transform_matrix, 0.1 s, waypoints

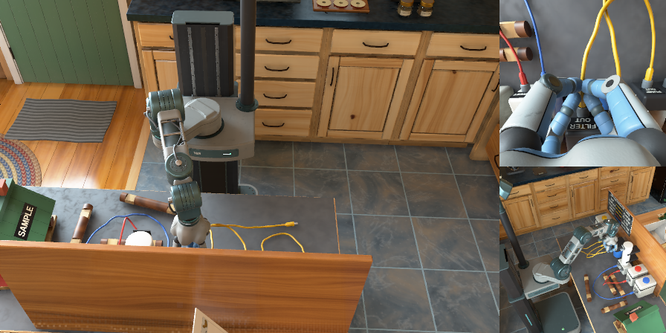R 618 12 154, -9 0 -100, 75 66 -7, 7, tips 0 -12 158, 9 0 157, 0 15 154, -17 0 155. Base. Camera 1458 169 1401, -68 0 -73, -1 100 1
matrix: -0.653 0.752 -0.085 0.618 0.755 0.655 -0.005 0.012 0.052 -0.068 -0.996 0.154; gripper: 0.007; thumb: 0.000 -0.012 0.158; index: 0.009 0.000 0.157; middle: 0.000 0.015 0.154; ring: -0.017 0.000 0.155
base: 0.000 0.000 0.000

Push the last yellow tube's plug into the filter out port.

matrix: -0.653 0.755 -0.059 0.630 0.756 0.654 0.000 0.013 0.039 -0.044 -0.998 0.160; gripper: 0.000; thumb: 0.000 0.020 0.135; index: -0.032 0.000 0.121; middle: 0.000 -0.019 0.128; ring: 0.019 0.000 0.127
